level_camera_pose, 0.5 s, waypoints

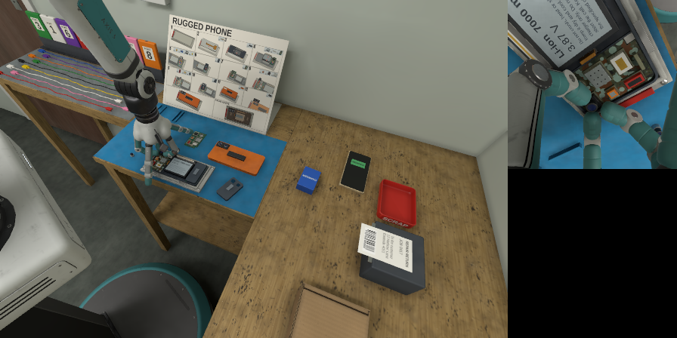R -261 588 512, 0 100 0, -93 0 37, 16, tips 0 -16 132, 113 -37 129, 10 13 132, -10 13 133, -113 -37 129. Base. Camera 604, 3 79 62, 100 -4 0
R435647378500600500407500537016t500500500i500500500m500500500r500500500l500500500 B500500500

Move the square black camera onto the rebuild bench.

R435647378500600500407500537009t500505499i497501502m498497499r502497499l502501502
